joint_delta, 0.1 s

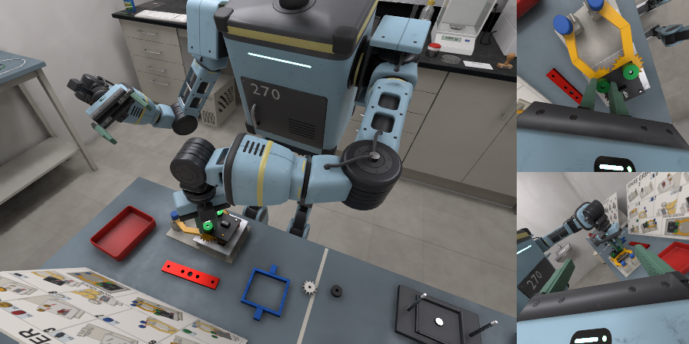R joints 30 22 30 114 -70 98 -23, 401 -288 231, 25 97 -7, 88 -26 -40, 110. L joints 98 10 -88 85 -100 89 -55, 480 -8 73, 0 -1 -100, -77 64 -1, 22. Torso joints 468. Base. Camera 750 276 618, -63 -34 -70, -48 88 1

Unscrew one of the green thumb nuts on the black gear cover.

R500500500499500500499500 L488499515498488508771478 B500500500
